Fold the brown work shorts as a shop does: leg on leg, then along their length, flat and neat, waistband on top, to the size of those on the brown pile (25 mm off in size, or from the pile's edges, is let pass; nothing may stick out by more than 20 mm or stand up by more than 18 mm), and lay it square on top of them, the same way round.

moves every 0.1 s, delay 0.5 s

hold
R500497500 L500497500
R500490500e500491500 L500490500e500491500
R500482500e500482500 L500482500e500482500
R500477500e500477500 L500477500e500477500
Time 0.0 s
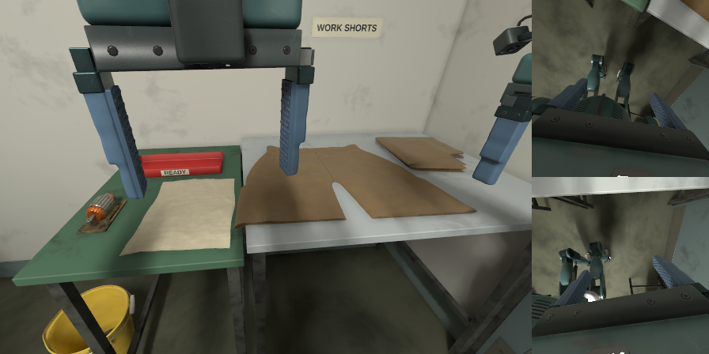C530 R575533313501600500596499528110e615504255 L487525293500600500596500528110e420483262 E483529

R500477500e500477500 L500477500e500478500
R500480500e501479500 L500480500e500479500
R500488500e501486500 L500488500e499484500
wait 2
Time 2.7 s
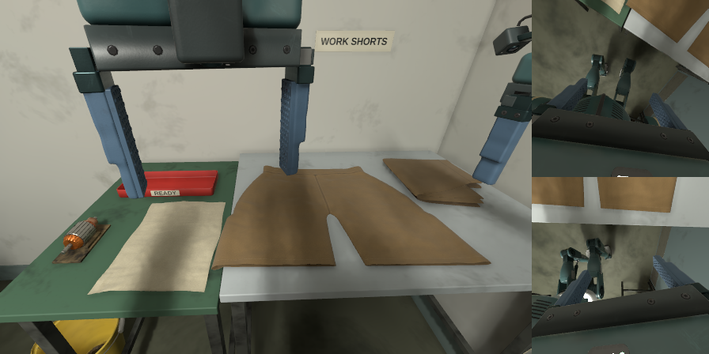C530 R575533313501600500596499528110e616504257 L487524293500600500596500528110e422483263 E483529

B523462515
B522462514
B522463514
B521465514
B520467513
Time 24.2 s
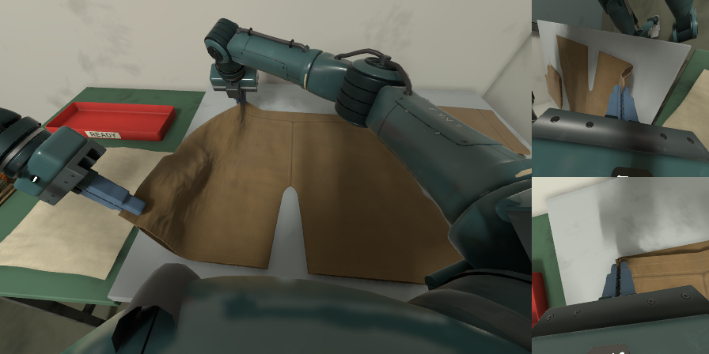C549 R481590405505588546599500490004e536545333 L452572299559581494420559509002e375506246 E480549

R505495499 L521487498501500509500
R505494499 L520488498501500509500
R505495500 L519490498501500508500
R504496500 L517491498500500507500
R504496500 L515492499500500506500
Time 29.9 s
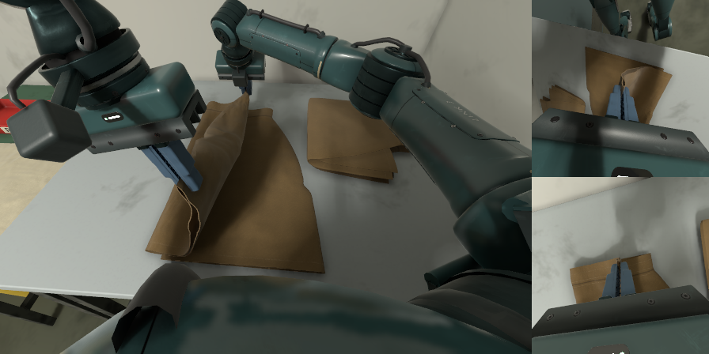C549 R484583405505588546600500491004e539542333 L474557297526596498404526509002e403479254 E480549

R472500495500495500500 L489500495500495500500 B500500477
R472500495500495500500 L489500495500496500500 B500500478
R473500494500496500500 L490500495500496500500 B500500478
R474499494500496500500 L490500495500496500500 B500500479
R476499495500496500500 L491500495500496500500 B500500480
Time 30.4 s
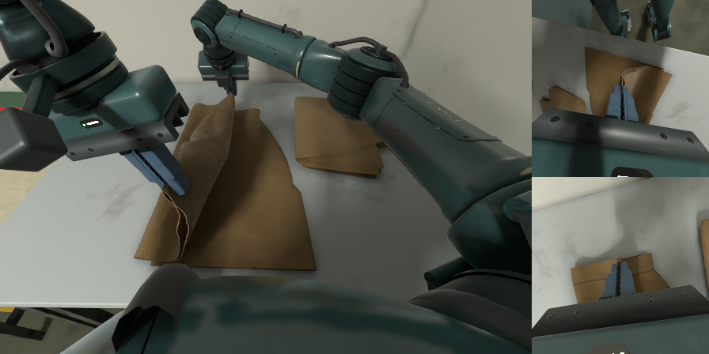C549 R471583403501588547600500498004e529542331 L468557295526597500403526502002e400479249 E480549

R479500495501496500500 L492500496499496500500 B500500482
R482500495501497500500 L493499496 B500500485
R485499496500498500500 L495500497500498501500 B500500488
R489499497500499500500 L496500497 B500500491
R493499498500499500500 L497500498500499500500 B500500494
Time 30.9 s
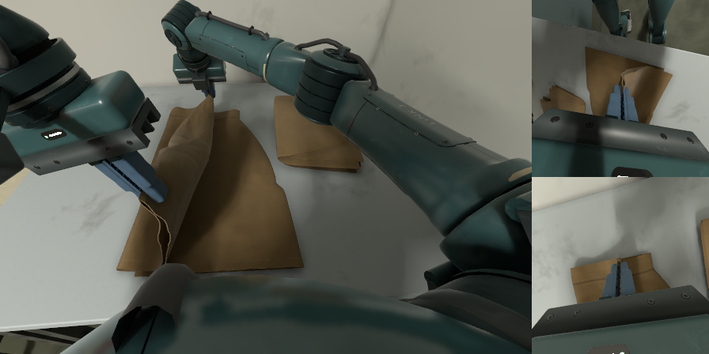C549 R458583401497589546600500506004e515540326 L463557293526596502404526495002e396479244 E480549

L498500499500499500500
hold
hold
hold
R500500500
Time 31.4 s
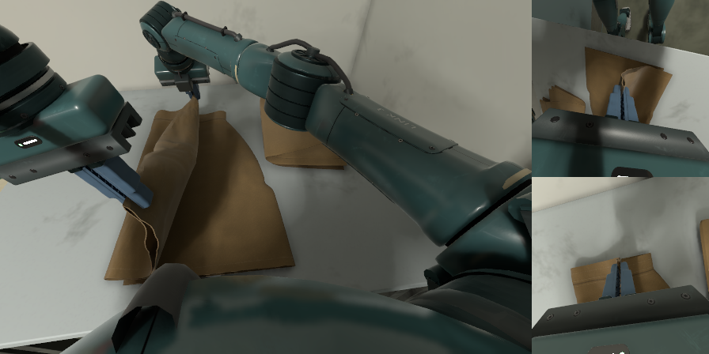C549 R450583399496588547599500510004e507539322 L460557291526597503404526491002e394479241 E480549

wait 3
Le491509505
Le483519510
Le480525513
L499500500e480527514
Le482527514
Le485528515
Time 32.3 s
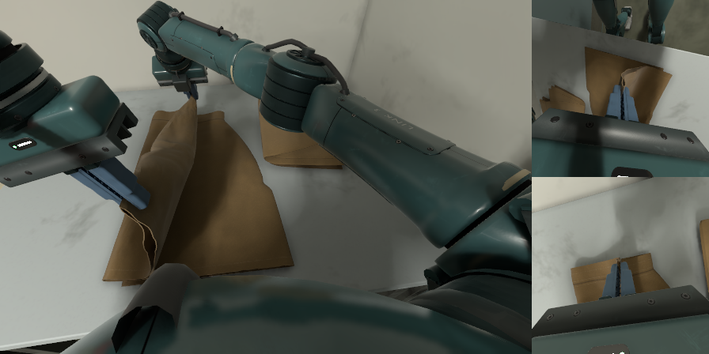C549 R449583398495588547599500510004e506539322 L460557291526597503404526490002e393481241 E480549

L500501500e487528515
Le488529515
Le490530515
L499500500e492531515
Le494530515
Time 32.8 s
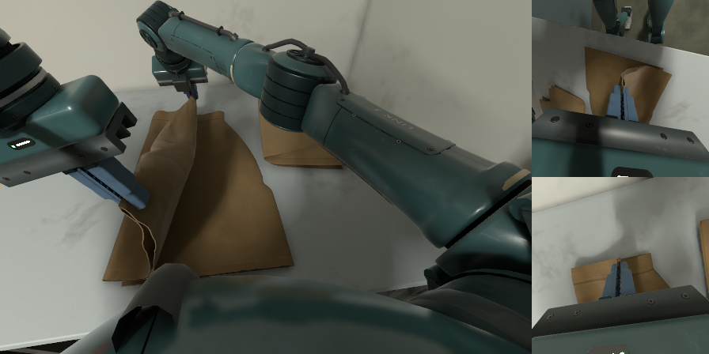C549 R449583398495588547599500510004e506539322 L460557291526597503404526490002e383495248 E480549

L500500500500499500500e496530515
L501501500e499531516
R501501500 L505503501499500501500e505523518
R501502500500500501500 L511506501499500502500e509511518
R502503501501500502500 L516508502500500503500e513500518
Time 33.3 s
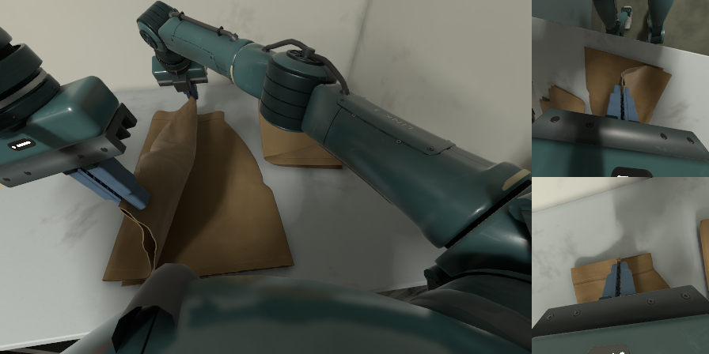C549 R449583398495588547599500510004e506539322 L460557291526597503404526491002e378511256 E480549

R502503501501500502500 L518509502500500503500
R502503501501500502500 L519511503500500504500
R501503500501500502500 L520512503499500504500
R502504500501500502500 L521513503499500504500
R502505501501500503500 L522515503500500504500
